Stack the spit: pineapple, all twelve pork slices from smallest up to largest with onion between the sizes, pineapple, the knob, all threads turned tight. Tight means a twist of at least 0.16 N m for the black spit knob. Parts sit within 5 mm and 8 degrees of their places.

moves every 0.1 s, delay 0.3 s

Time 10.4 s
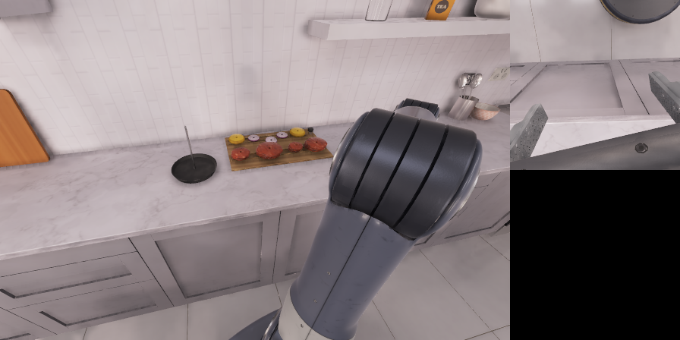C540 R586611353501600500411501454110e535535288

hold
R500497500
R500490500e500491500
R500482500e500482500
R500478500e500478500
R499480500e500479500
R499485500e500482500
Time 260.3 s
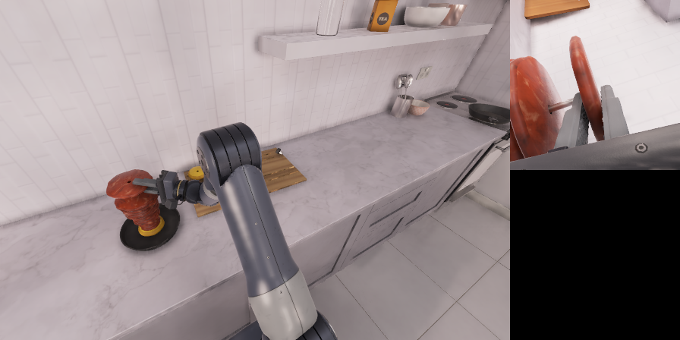C540 R408618372401488505512401499016e492558326

R501508499500500491500
R501505499500500493506
R501500499
R501497499
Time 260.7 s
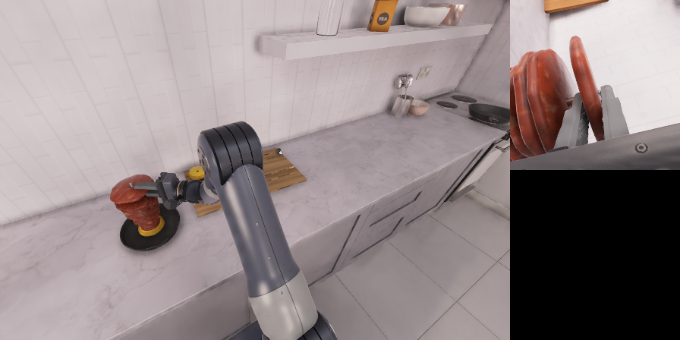C540 R407623372400501505499400500016e493556325

hold
hold
hold
hold
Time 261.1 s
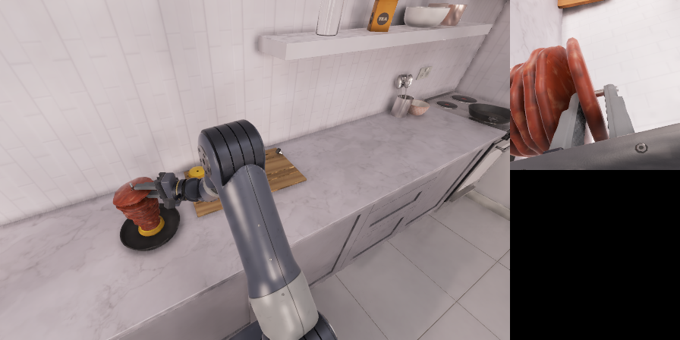C540 R407624372400507505493400500022e494555324

hold
R507498499499500500500
R515498498
R526498498
R532499498
R528499498
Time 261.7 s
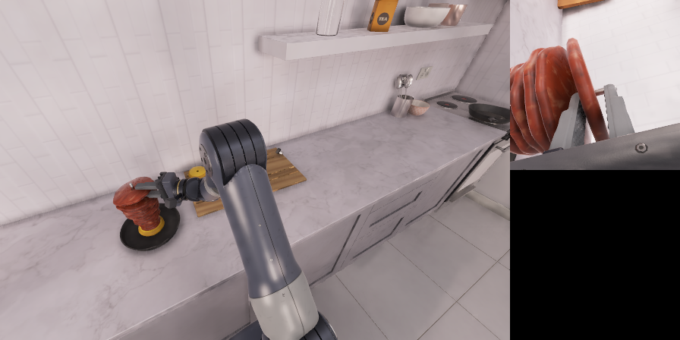C540 R409624372400507505493400501022e494555324

R523499500499502500540
R525499509495512499540
R529499519490524497540
R527502530488530496540
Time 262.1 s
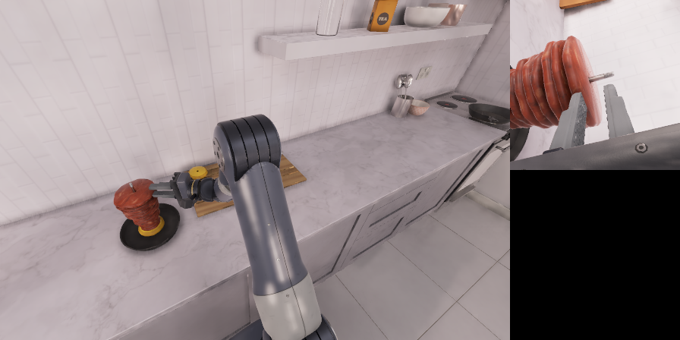C540 R421624371400507505493400501023e500552324

R521508539486531497540
R514512543484531498540
R511513543483530499540
R508513541482529501535
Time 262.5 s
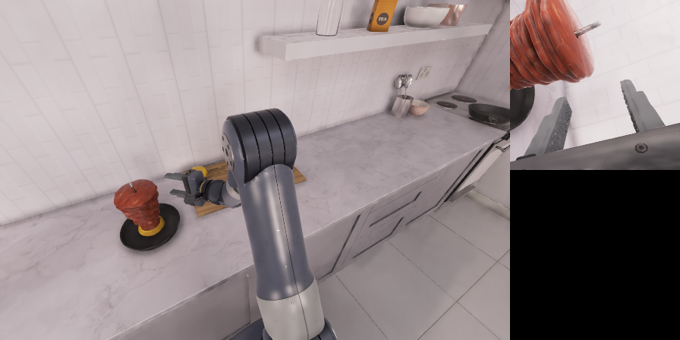C540 R432624382409514538492402518059e504547318

R506515541480528502500
R504517541479525501500
R503520545478522498500
R500524552479518492500
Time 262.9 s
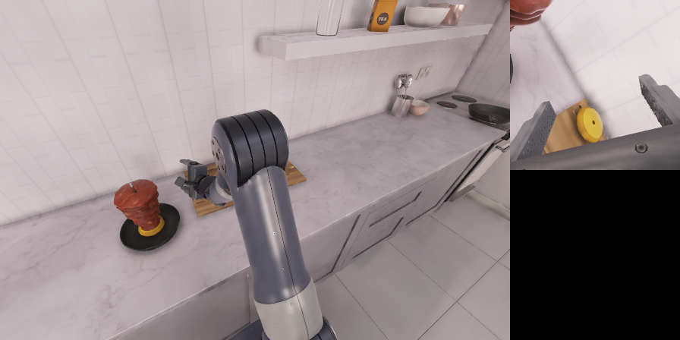C540 R436630401432529568507411544095e501547316

R499527557479514487500
R498527553479513491500
R498525547478515499500
R497521536478516509500
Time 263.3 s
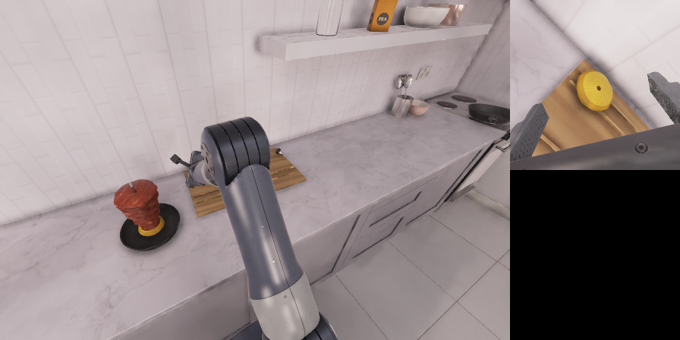C540 R436640422457555572518427566108e495553322

R495518528479515517500
R493518524479514521500
R491521524479512523500
R491521518483507521500
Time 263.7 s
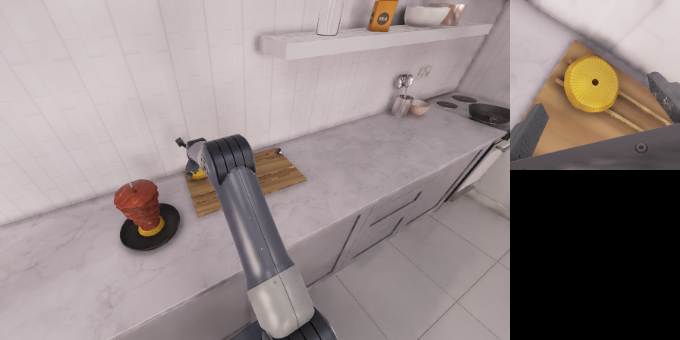C540 R435650440468576557536454581108e490570337

R493520512486504517500
R496511505492502510500
hold
hold
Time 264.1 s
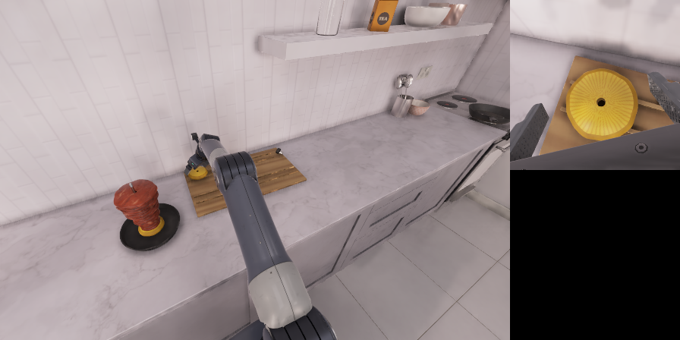C540 R431659449451578540556493582108e491589350

hold
R502509500
R503518501501500500497
R502520500500500500496
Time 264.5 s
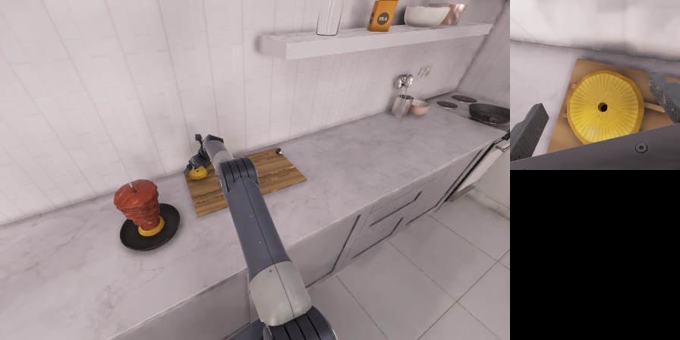C540 R430661450447577536557501582108e492595353

R501514499500500500497
R501508499
R501504499500500500497
hold
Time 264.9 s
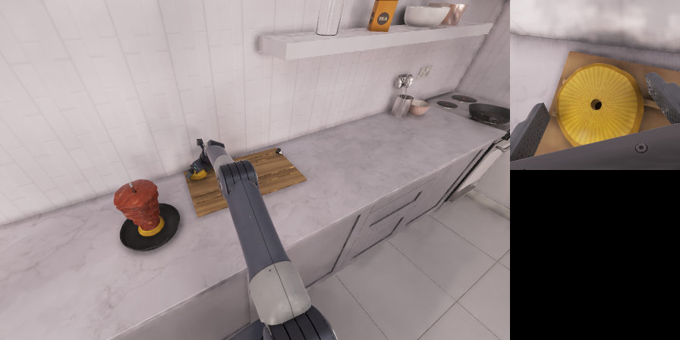C540 R430668450447577537557500582102e492598354

hold
R501499499501500500497
hold
R501499499500500500497
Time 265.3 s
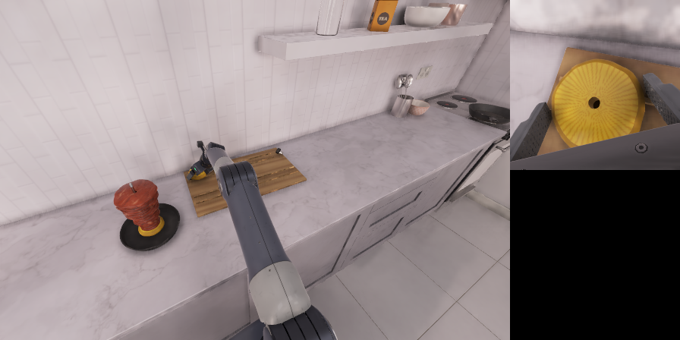C540 R430670450447577537557500582099e492599354

hold
R501499499500500500497
hold
hold
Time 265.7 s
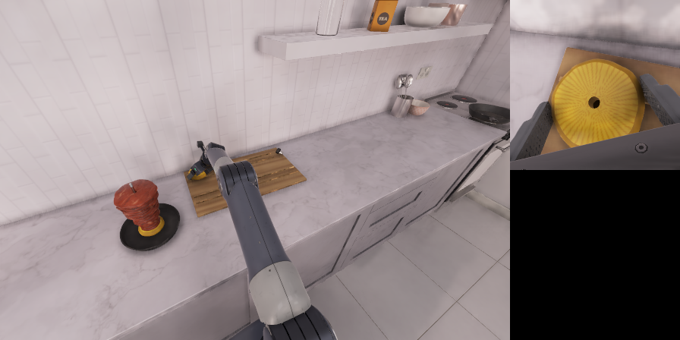C540 R431670450447577537557500582093e492599354

R500496499500500500497
R500491500
R501484500
R501480499
R501481499
